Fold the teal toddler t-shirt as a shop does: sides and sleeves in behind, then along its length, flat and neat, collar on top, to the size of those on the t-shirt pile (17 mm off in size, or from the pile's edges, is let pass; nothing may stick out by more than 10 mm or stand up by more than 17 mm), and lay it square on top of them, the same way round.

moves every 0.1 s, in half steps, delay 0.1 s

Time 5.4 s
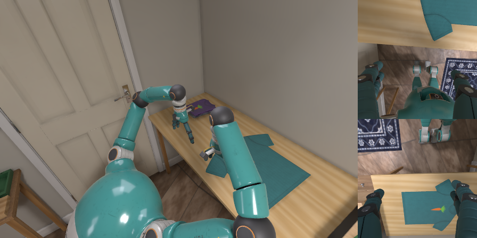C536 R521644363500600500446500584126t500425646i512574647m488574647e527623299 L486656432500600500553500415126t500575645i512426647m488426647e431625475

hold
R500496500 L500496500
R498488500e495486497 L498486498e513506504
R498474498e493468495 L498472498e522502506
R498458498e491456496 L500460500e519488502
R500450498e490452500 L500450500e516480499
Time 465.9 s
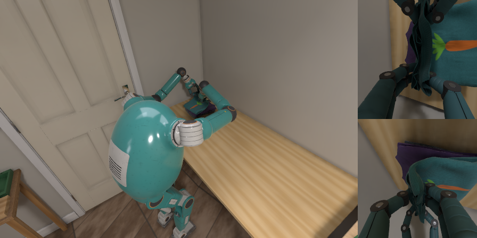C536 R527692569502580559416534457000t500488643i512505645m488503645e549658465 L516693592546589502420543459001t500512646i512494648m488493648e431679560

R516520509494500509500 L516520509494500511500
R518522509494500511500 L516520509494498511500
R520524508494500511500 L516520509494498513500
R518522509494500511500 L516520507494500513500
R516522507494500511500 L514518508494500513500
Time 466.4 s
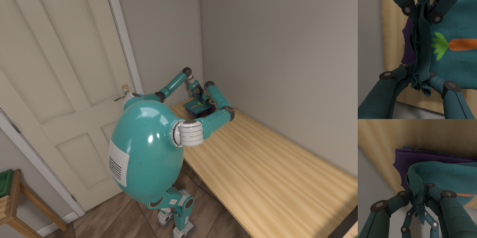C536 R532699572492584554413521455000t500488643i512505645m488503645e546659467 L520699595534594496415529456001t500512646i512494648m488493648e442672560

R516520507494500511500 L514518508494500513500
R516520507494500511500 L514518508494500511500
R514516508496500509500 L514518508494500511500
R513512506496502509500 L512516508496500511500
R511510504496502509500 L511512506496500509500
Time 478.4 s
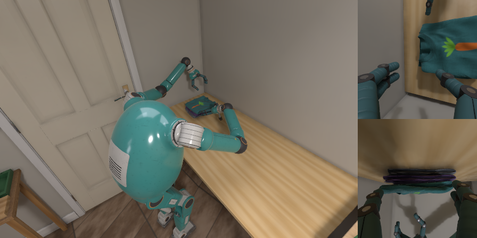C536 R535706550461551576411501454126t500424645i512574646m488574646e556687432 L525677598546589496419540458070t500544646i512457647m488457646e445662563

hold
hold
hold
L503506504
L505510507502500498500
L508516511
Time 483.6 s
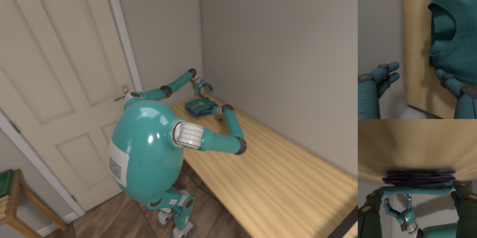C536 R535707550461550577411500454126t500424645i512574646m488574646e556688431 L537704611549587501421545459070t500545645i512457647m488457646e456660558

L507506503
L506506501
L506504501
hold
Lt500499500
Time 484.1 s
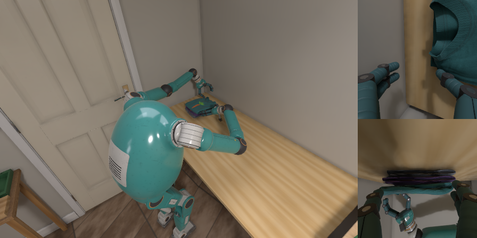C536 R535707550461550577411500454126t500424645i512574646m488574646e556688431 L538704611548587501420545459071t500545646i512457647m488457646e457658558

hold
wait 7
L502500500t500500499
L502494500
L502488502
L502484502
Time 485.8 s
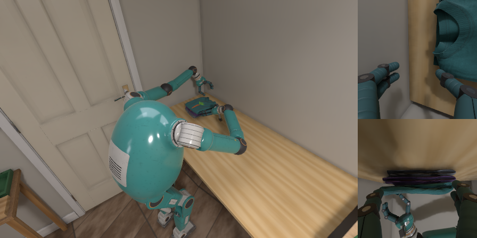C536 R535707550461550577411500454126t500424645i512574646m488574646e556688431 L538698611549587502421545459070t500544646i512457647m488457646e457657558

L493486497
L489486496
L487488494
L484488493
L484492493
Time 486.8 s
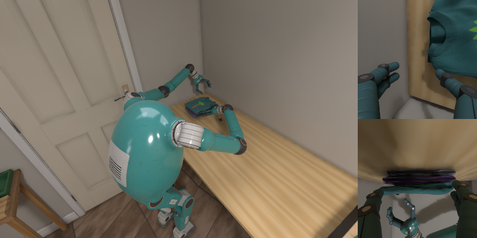C536 R535707550461550577411500454126t500424645i512574646m488574646e556688431 L533693609549587502421545459070t500544646i512457647m488457646e450662561

hold
R501496496 L500494500502498498500t500509500i500491500m500492500
R506492489 L498484498503498495500t500517500i500483500m500483500
R509490482498500498500 L495478497505500495500t500524500i500478500m500479501
R508488480495500497500 L497474494505500495500t500522500i500477500m500477500
R510484478495500497500 L496472491507498493500
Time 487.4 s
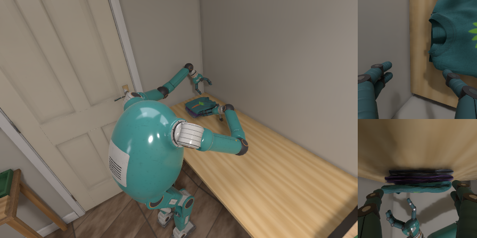C536 R537705546461552576411500454126t500424645i512574646m488574646e558686428 L533688608552585505423550460114t500567646i512436647m488436647e447664561

R512482475496500499500 L496470489506498491500t500507500i500490499m500490499
R509480474495498497500 L496468489506500491500t500505499
R509476474493498497500 L493468487506500491500t500502500
R507474474493500495500 L493468485506500489500t500501499
R505474475494502491500 L490470482506500489500
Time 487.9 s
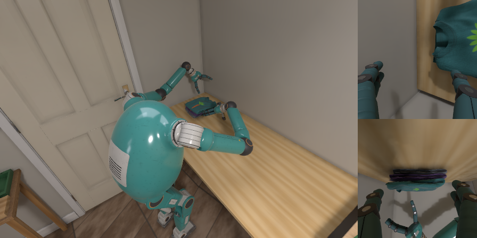C536 R539700540462557573411500454126t500424645i512574646m488574646e561683425 L531681605559580511428558463126t500575646i512426647m488426646e443668562

R503472475493502485500 L490468478506500489500
R501470475492502481500 L491470475506500489500
R497468474494502481500 L491470473506500487500
R497468474494502481500 L490470471506500487500
R495466474494502479500 L490472467506500489500
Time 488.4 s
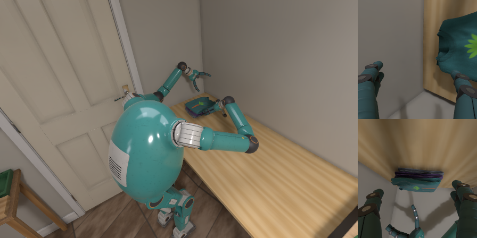C536 R540692533474566570411512456126t500424645i512574646m488574646e566676421 L529672599568572516435568466126t500575645i512426647m488426646e437673562

R491466475492502481500 L488474468506500489500
R489468476493502483500 L487478466506502489500
R490470478495502483500 L489480465506502489500
R488470480495502483500 L489482465504500489500
R488472482495502485500 L490484467504500491500
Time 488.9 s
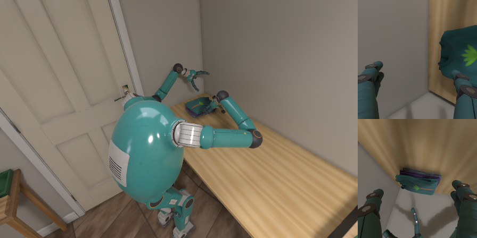C536 R538682525489574567414526457126t500424645i512574646m488574646e571666422 L526664589576562520444577471126t500575645i512426646m488426646e431680560

R487474486495502487500 L490488469504500491500
R488478488496500489500 L492490471503500493500
R490480490496500491500 L493492477501500496500
R492484491497502493500 L494494481503502495500
R495492495
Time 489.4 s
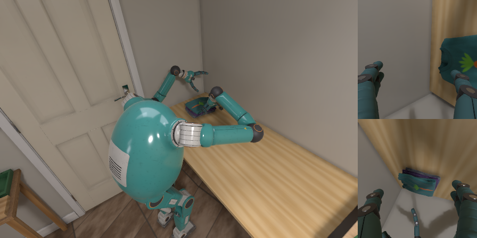C536 R535676522498577564416534457126t500424645i512574646m488574646e572660425 L524661582579557522449582474126t500575645i512426646m488426646e429684558

L500500498
hold
hold
hold
hold
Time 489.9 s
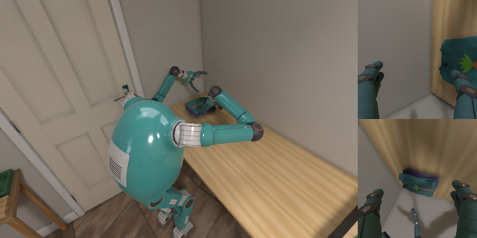C536 R535676522499577564416534457126t500424645i512574646m488574646e572660426 L524661581580556522449582474126t500575645i512426646m488426646e429684558

hold
hold
hold
hold
hold
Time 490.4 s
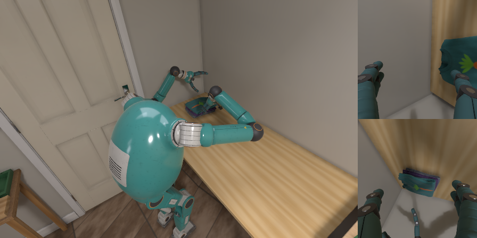C536 R535676522499577564416534457126t500424645i512574646m488574646e572660426 L524661581580557522449582474126t500575645i512426646m488426646e429684558

done
